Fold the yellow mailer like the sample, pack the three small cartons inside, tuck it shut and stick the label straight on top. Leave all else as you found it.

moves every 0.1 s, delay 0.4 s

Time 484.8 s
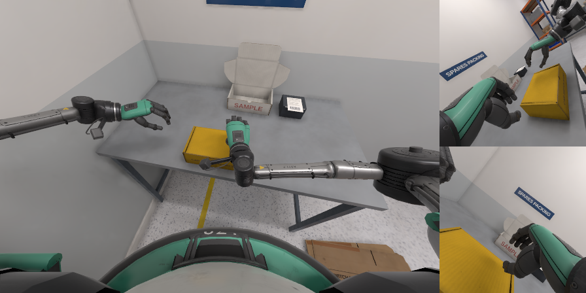C553 R507606343498575566497434575041t515519624i521575626m504575625r488576622l473578609e592569281 L446601348547586518420551468023t515472624i521434625m504434625r487434621l472431609e375540262 E500552

hold
hold
hold
R520500510500502500500t500502500i500496500m500497500r500497500l500498500
R541500520500504500500t500504500i500494500m500495500r500495500l500496500
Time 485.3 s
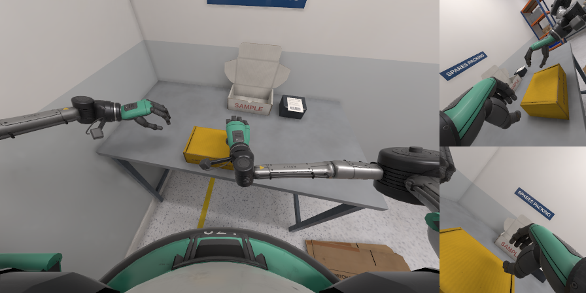C553 R507606343498575566497434575041t515519624i521575626m504575625r488576622l473578609e592569282 L446601348548586518420551468023t515472624i521434625m504434625r487434621l472431609e376540262 E500552

R553499526500505500500t500504500l500496500e530481484
R553499526500504500500t500510498i500494498m500498499l500497500e527480485
R553499526500505500500t500501500i500500499m500499500e524482485
R552500526500505500500t500499500i500501500e521485484
R551500526500505500500t500497501e518486485
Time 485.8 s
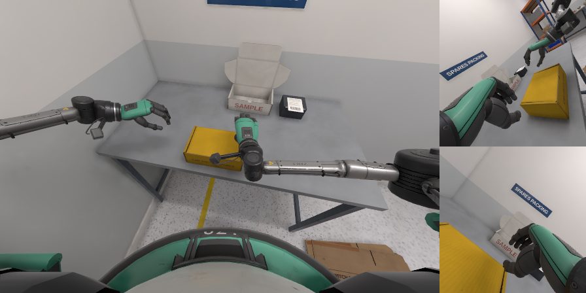C553 R517606348500575566499434575035t515521624i521571626m504571625r488572622l473575609e598567279 L446601348548586518420551468023t515472624i521434625m504434625r487434621l472431609e376540262 E500552

R551499526500505500500e515486487
R552500525500505500500e512489488
R552499525500505500500e510490489
R552500525500505500500e508491492
R551499526501505500500e506492494
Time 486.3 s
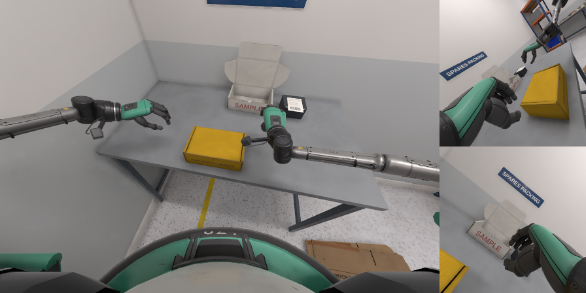C553 R544606362506575566505434575031t515524624i521570625m504570625r488571622l473573609e609558271 L446601348548586518420551468023t515472624i521434625m504434625r487434621l472431609e376540262 E500552

R551500526501504500500
R551499526500504500500
R551500525500505500500
R548499523500505500500
R531500514
